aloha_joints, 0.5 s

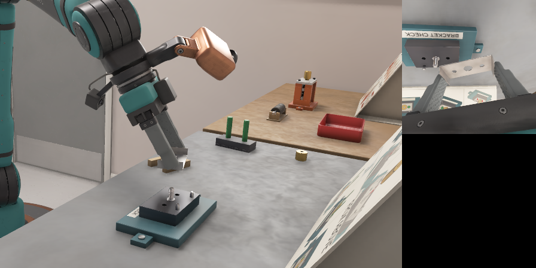R joints 17 8 95 26 57 -56, 809 -143 89, 45 25 -86, -48 88 0, 75. Camera 1193 -693 307, -50 82 -26, 84 54 8
[0.296, 0.143, 1.651, 0.451, 1.000, -0.976, 0.68]

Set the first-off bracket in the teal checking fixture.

[0.304, 0.185, 1.620, 0.320, 0.871, -0.644, 0.59]
